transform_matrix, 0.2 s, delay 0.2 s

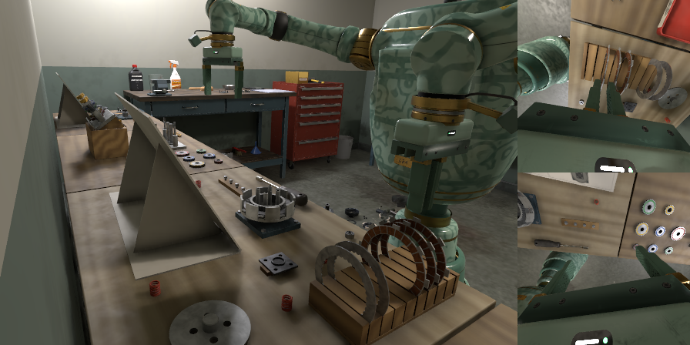R 501 -367 262, 0 0 -100, 36 -93 1, 110. L 469 258 154, 1 0 -100, 100 1 1, 13. Base. Camera 907 526 342, -49 -82 -31, -86 51 2
right matrix: 0.934 0.356 0.004 0.501 0.357 -0.934 -0.005 -0.367 0.002 0.006 -1.000 0.262; gripper: 0.110
left matrix: -0.013 1.000 0.012 0.469 1.000 0.013 0.000 0.258 0.000 0.012 -1.000 0.154; gripper: 0.013
base: 0.000 0.000 0.000

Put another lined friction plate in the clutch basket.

right matrix: 0.934 0.358 0.004 0.501 0.358 -0.934 -0.004 -0.367 0.002 0.006 -1.000 0.261
left matrix: -0.022 1.000 -0.002 0.469 1.000 0.022 0.002 0.259 0.002 -0.002 -1.000 0.122
